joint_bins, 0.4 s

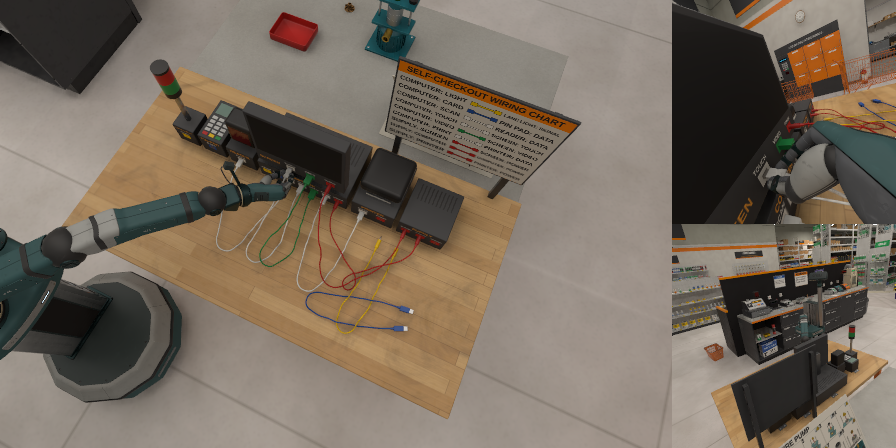R joints -49 71 33 9 72, 627 704 987, 1 88 -48, 100 -1 -1, 2, tips 16 35 124, 16 60 126, 7 45 63. Torso joints 570. Base. Camera 997 258 2088, -15 31 -94, 91 42 0

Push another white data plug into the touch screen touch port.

128 126 131 127 128 0 127 126 129 127 130 129 128 128 128 128 128 128 128
